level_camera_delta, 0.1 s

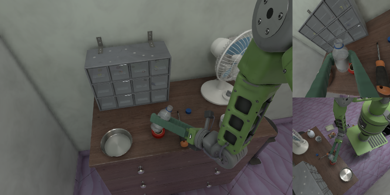R 38 616 471, -57 41 71, 79 52 33, 53. Camera 742, -3 71 70, 100 5 0

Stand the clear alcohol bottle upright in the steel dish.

R460500488508485491498
